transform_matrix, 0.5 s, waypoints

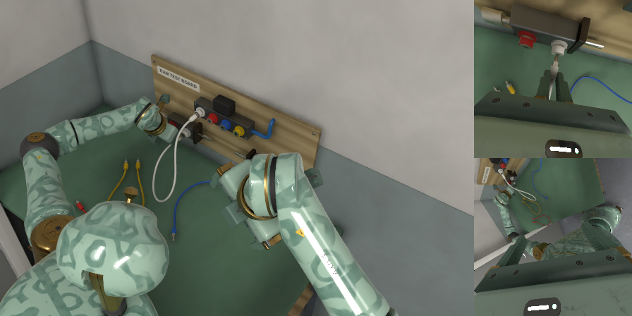R 329 -29 1326, 12 52 -85, 4 -86 -51, 110. L 557 579 915, 48 15 -86, 28 -96 0, 12. Base. Camera 8 -418 1943, 45 55 -70, 79 -61 2
right matrix: 0.992 0.040 0.118 0.329 -0.027 -0.856 0.516 -0.029 0.121 -0.515 -0.849 1.326; gripper: 0.110
left matrix: 0.828 0.284 0.484 0.557 0.243 -0.959 0.147 0.579 0.505 -0.004 -0.863 0.915; gripper: 0.012
base: 0.000 0.000 0.000

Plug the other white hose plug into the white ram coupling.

right matrix: 0.992 0.040 0.118 0.329 -0.027 -0.856 0.516 -0.029 0.122 -0.515 -0.848 1.326
left matrix: 0.828 0.283 0.484 0.569 0.243 -0.959 0.147 0.582 0.505 -0.004 -0.863 0.915; gripper: 0.000
